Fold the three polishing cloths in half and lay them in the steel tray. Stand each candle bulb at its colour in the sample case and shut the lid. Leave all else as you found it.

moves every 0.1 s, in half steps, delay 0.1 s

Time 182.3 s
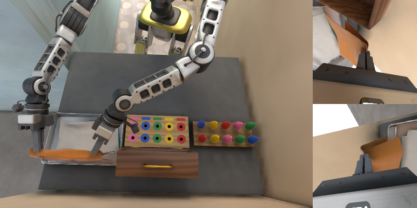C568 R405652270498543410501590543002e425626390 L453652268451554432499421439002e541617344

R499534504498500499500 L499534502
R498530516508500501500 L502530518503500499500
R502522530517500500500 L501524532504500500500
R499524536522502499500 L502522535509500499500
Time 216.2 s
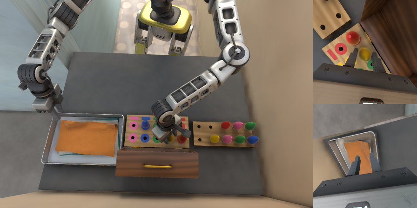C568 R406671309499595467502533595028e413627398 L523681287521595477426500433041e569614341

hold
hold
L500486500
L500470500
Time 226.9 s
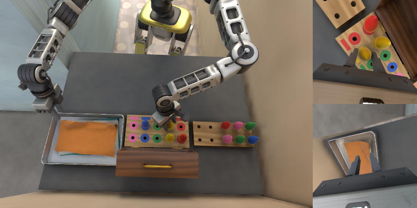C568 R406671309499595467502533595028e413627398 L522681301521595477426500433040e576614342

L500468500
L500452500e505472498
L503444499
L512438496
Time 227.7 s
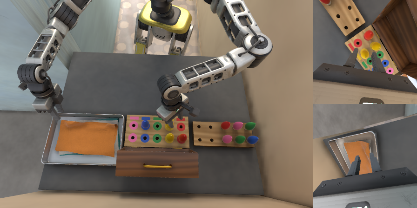C568 R406671309499595467502533595028e413627398 L528662300521595477426500433040e582605343

L580488480500498500500
L584492480
L585494478
L584496480
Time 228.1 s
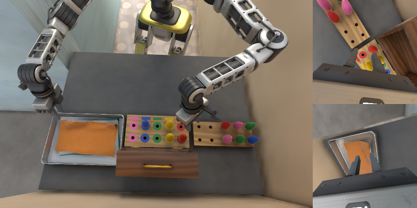C568 R406671309499595467502533595028e413627398 L544659296521595477427500432040e594604347

L582500481
L580502480
L580504480
L578506480
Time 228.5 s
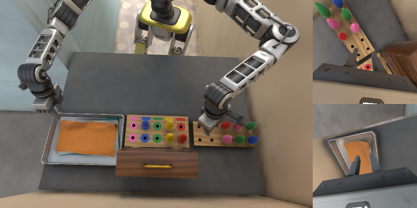C568 R406671309499595467502533595028e413627398 L562659291521595477427500432040e604604353

L575510481500498500500
L568522483e522500517
L561532486
L537532492
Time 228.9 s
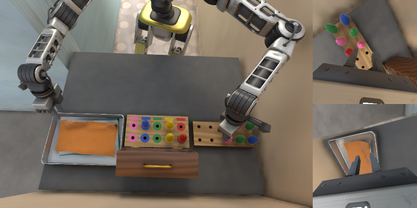C568 R406671309499595467502533595028e413627398 L579662287521595478427500431040e610604357

L511528498
L500516500
L498506499
hold
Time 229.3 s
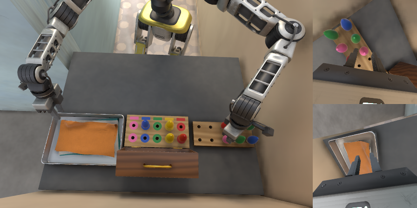C568 R406671309499595467502533595028e413627398 L583667286521595478427500431040e611606358

hold
hold
hold
L500508500
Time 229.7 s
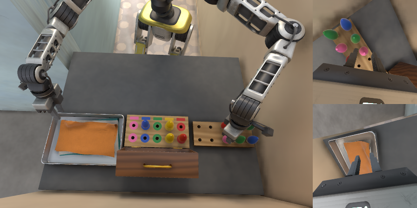C568 R406671309499595467502533595028e413627398 L583667286521595478427500431040e611606358

L500518500
L500532500
L500540500
L500542500
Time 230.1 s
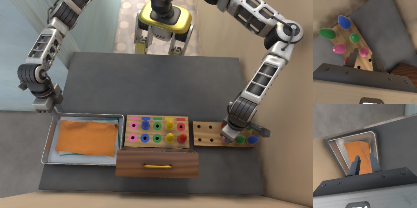C568 R406671309499595467502533595028e413627398 L583672286521595478427500431040e610607358

L502540501
L500532500
L500524500
L500512500
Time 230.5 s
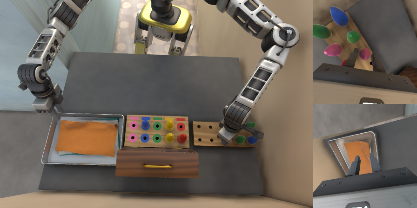C568 R406671309499595467502533595028e413627398 L583680286521595478427500431040e609610357

hold
hold
L500500500500500500497
hold
L500500500500500500497
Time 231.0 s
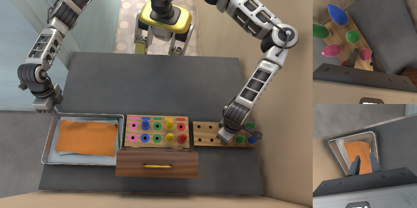C568 R406671309499595467502533595028e413627398 L583681286521595478427500431037e609610357

hold
L500500500500500500497
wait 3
L500492500
L500482500
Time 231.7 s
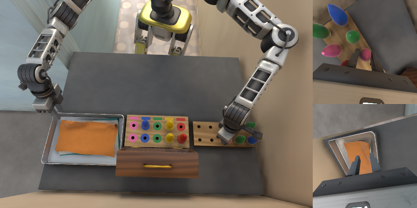C568 R406671309499595467502533595028e413627398 L583681286521595478427500431033e609610357

L500474500
L500470500
L500470500
L497472501
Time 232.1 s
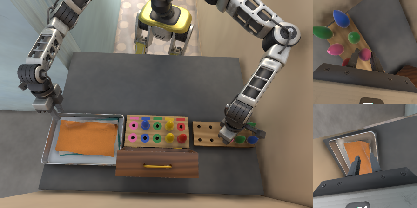C568 R406671309499595467502533595028e413627398 L583676286521595478427500431033e610609358

L491468501
L480460501500502500500
L461452503500504500500
L445446503500506500500
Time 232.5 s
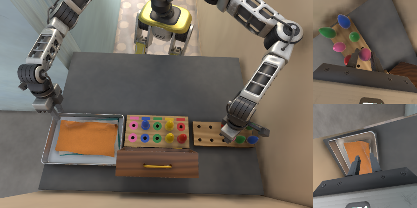C568 R406671309499595467502533595028e413627398 L581669286521595477427500432033e610607358

L434448505501508498500
L426452505500508500500
L419460506500508500500e462478475
L414466507500510500500
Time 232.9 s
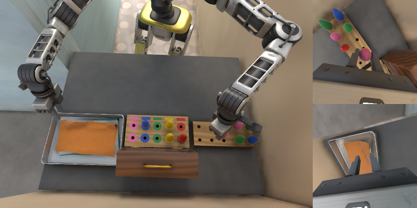C568 R406671309499595467502533595028e413627398 L568658287520595476423500436033e605604354

R500500500 L412472508500510500500
L410482507500508500500
L411492505500510500500
L411498503500512500500
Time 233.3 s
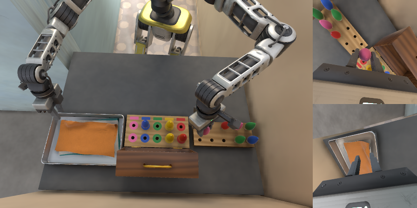C568 R406671309499595467502533595028e413627398 L548652289519595475419500441033e595600348

L411500503500512500500
L411500503500512500500
L410502501499514502500
L410502501499514502500
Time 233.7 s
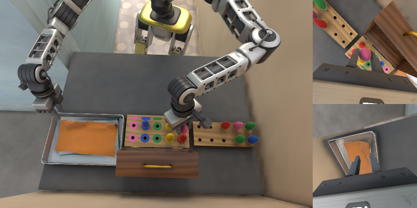C568 R406671309499595467502533595028e413627398 L529651290516595473414501449033e581600343

L413504500500512500500
L413508500500512500500
L415520498500510500500
L416534497500510500500
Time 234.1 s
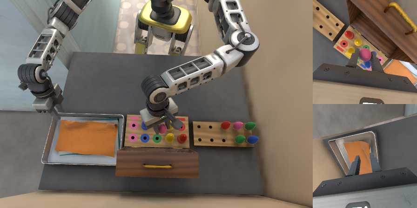C568 R406671309499595467502533595028e413627398 L510652290513595472410500457033e565601340

L419544495500510500500
L423552495499510502500
L431556496499510502500
L442558496497508501500
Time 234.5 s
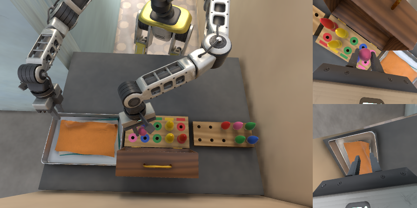C568 R406671309499595467502533595028e413627398 L492662289511595472407500464033e548605341

L457552495498506499500
L474542495500504500500
L489524496
hold
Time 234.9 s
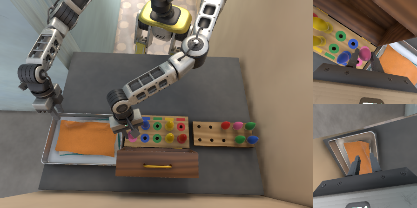C568 R406671309499595467502533595028e413627398 L482673288510595471405501468033e535611345

hold
L500498500
hold
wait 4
L500504500
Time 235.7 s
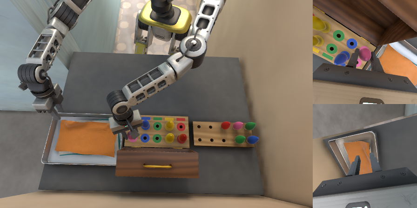C568 R406671309499595467502533595028e413627398 L482674288510595471405500468033e535612345

L498508499
L498512499
L499514502
L499518502
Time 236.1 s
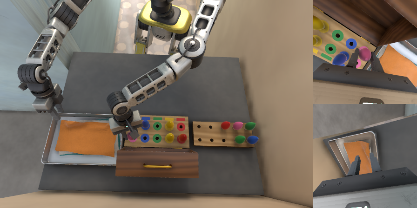C568 R406671309499595467502533595028e413627398 L482676288510595471405500468033e534613346

L500520500
L500520500
L500518500
hold
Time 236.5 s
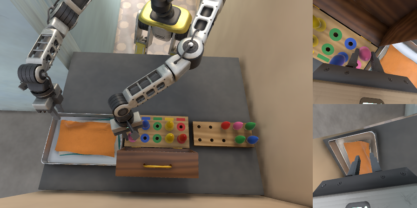C568 R406671309499595467502533595028e413627398 L482680288510595471405500468033e533615346

L500504500
hold
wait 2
L500500500500500500507
hold
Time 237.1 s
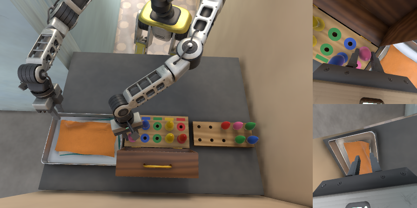C568 R406671309499595467502533595028e413627398 L481681288510595471405500468033e533616347

hold
hold
hold
hold
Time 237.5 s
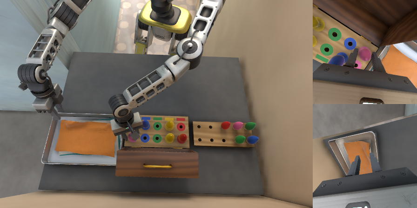C568 R406671309499595467502533595028e413627398 L481681288510595471405500468040e533616347

hold
L500486500
L500470500
L500454500
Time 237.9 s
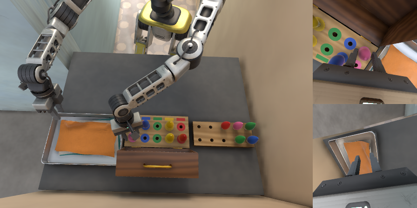C568 R406671309499595467502533595028e413627398 L481680288510595471405500468040e533615346

L502444501500498500500
L513436500500490500500
L528434504500482500500
L543452505500476500500
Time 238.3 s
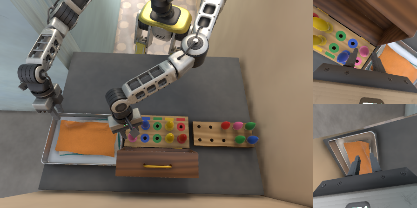C568 R406671309499595467502533595028e413627398 L483668288511595471406500466040e536609345

L556476506500474500500
L567488508500472500500
L579490512500472500500
L587492513501472498500
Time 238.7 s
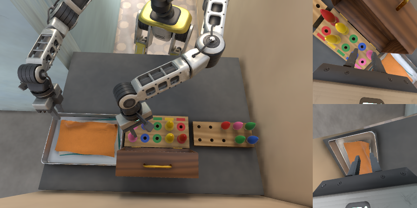C568 R406671309499595467502533595028e413627398 L494661290516595473414499448040e547605341

L591494513503472499500
L594494511502472501500
L596496512500472500500
L596498512500474500500
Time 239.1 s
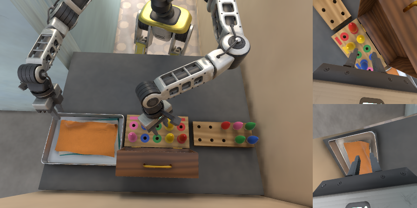C568 R406671309499595467502533595028e413627398 L514659292521595477427500432040e565604340

L593498513501474498500
L588498511501472498500
L585500512500472500500
L585502512502472501500
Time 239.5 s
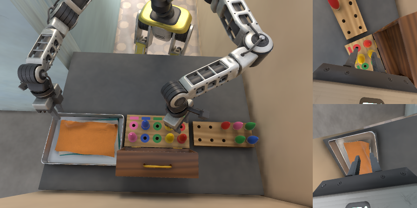C568 R406671309499595467502533595028e413627398 L534659295526595482443500418040e581603343

L588502511502470501500
L586502510500470500500
L585502512501472498500
L585502512501472498500
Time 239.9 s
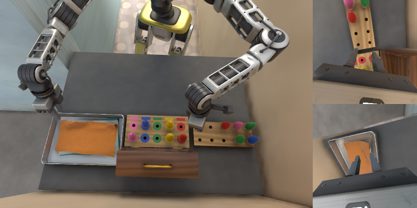C568 R406671309499595467502533595028e413627398 L553659297528595488462500408040e595604348

L583504512500472500500
L579506510500472500500
L577508511500472500500
L572518512500472500500
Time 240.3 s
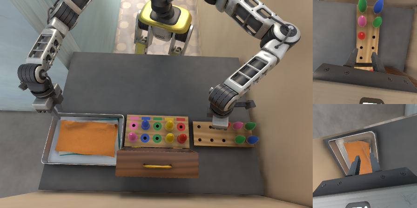C568 R406671309499595467502533595028e413627398 L571660300530595494482500402040e605604354

L563530508500474500500
L537534503501484498500
L513528500501494498500
L500516500
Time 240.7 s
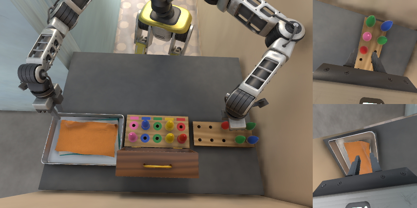C568 R406671309499595467502533595028e413627398 L584665301531595500500500400040e611606358

hold
hold
hold
L500508500
L500518500
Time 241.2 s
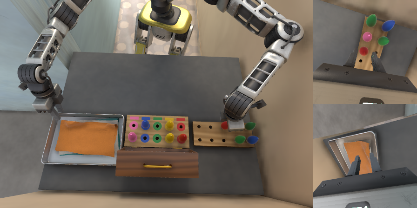C568 R406671309499595467502533595028e413627398 L584667301531595500501500400040e610607358

L500530500
L500540500
L500544500
L500540500
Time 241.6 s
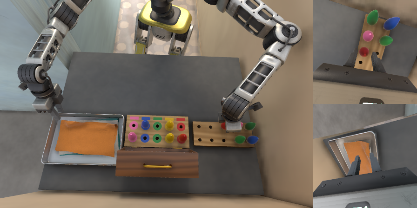C568 R406671309499595467502533595028e413627398 L584673301531595500500500400040e610609358

L500532500
L500524500
L500512500
hold
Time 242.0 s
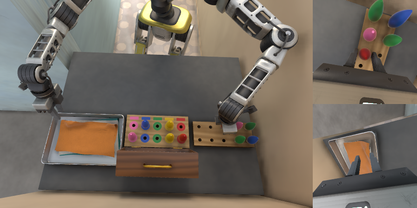C568 R406671309499595467502533595028e413627398 L584681301531595500500500400040e609611357

hold
L500500500500500500497
hold
L500500500500500500497
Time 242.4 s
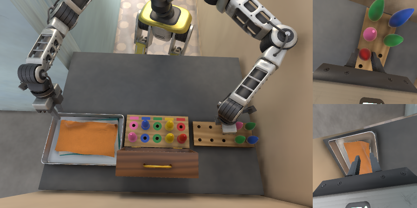C568 R406671309499595467502533595028e413627398 L584681301531595500500500400037e609611357

hold
L500500500500500500497
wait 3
L500492500
L500482500
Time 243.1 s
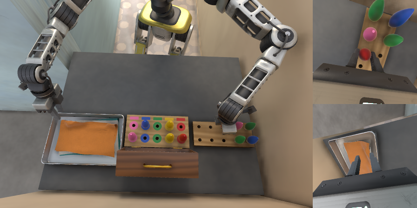C568 R406671309499595467502533595028e413627398 L584681301531595500500500400033e609611357

L498474499
L498470499
L500472500
L499474502e505484504
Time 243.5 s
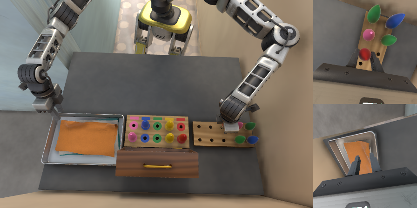C568 R406671309499595467502533595028e413627398 L584675301531595500500500400033e610610357

L487474501500504500500
L470476500500512500500
L454480498500520500500
L445482499500524500500
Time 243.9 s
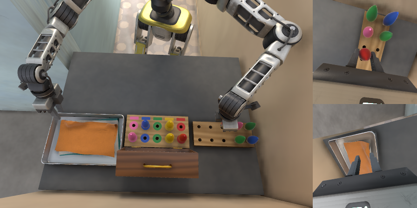C568 R406671309499595467502533595028e413627398 L580670301531595498494500400033e609607357

L443490498500528500500
L445496499500530500500
L445498499502532501500
L445498499500532500500
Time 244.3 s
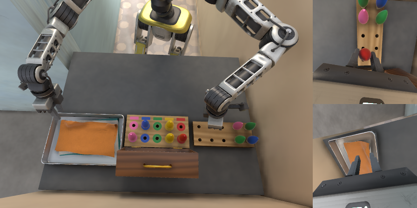C568 R406671309499595467502533595028e413627398 L567668301530595492473500404033e605607354

L441498497500532500500
L437500498500530500500
L430502498499530502500
L428506499499530502500
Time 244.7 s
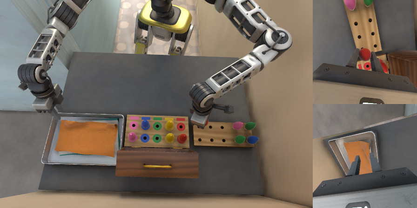C568 R406671309499595467502533595028e413627398 L554668301527595485451500413033e599607350

L429510497500530500500
L434516499500526500500
L449524500500518500500
L468526501500510500500
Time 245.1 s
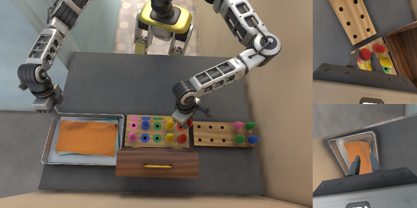C568 R406671309499595467502533595028e413627398 L539671301523595480434500425033e590608346

L485518501
hold
hold
hold
hold
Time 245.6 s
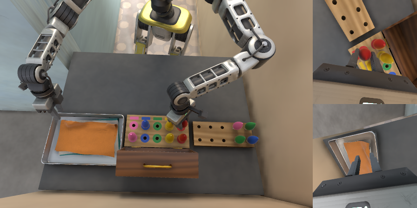C568 R406671309499595467502533595028e413627398 L536674301523595479432500426033e587610345

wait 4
L500504500
L500508500
L500512500
L499514502e500500500
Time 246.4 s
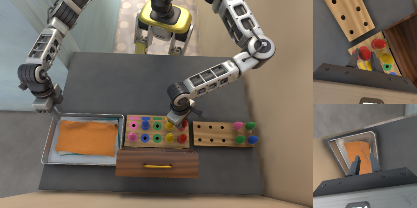C568 R406671309499595467502533595028e413627398 L536675301523595479432500426033e587610345

L501518503e500502500
L500518500e496502499
L500518500e494504498
L500516500e496506499
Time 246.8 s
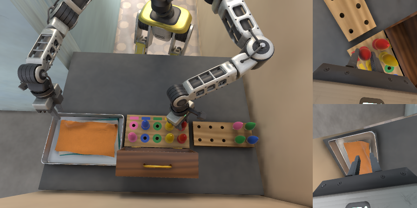C568 R406671309499595467502533595028e413627398 L536679301523595479432500426033e587611345

L500512500
hold
hold
L500500500
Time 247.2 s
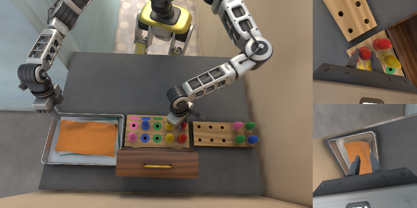C568 R406671309499595467502533595028e413627398 L536681301523595479432500426033e586612344

hold
hold
hold
L500500500500500500508
hold
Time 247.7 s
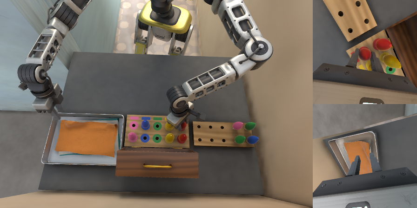C568 R406671309499595467502533595028e413627398 L536681301523595479432500426033e586612344

hold
hold
hold
hold
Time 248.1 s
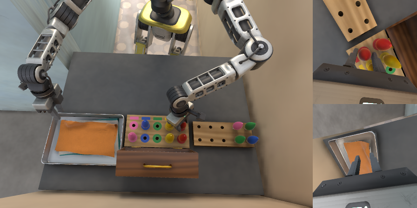C568 R406671309499595467502533595028e413627398 L536681301523595479432500426041e586612344

L500486500
L500470500
L500454500
L503444499500498500500
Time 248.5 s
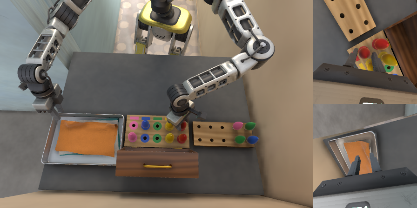C568 R406671309499595467502533595028e413627398 L536676301523595479432500426041e587611344

L513436500500490500500
L525436501500480500500
L536454501500472500500
L540476500500468500500
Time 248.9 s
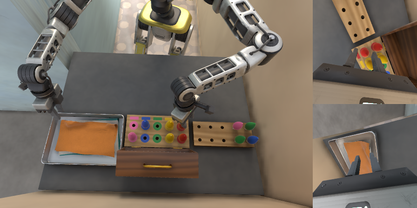C568 R406671309499595467502533595028e413627398 L540663301525595481440499420041e589605345

L545486500500466500500
L549490501501466498500
L551492502501466498500
L551492500500468500500
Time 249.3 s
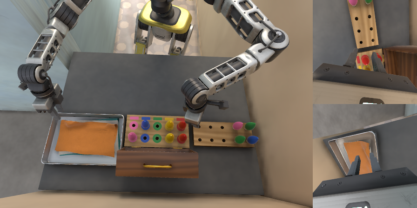C568 R406671309499595467502533595028e413627398 L550660301529595488462500407041e594604347

L553494500500468500500
L553496500500468500500
L551498500500468500500
L549498501500468500500
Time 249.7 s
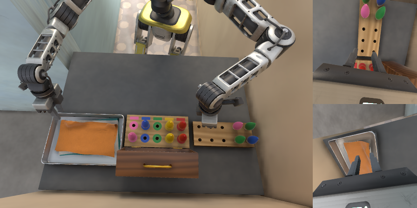C568 R406671309499595467502533595028e413627398 L561659301531595495486500401041e599604350

L549500501500466500500
L546500502500466500500
L544500501500468500500
L542502501500468500500
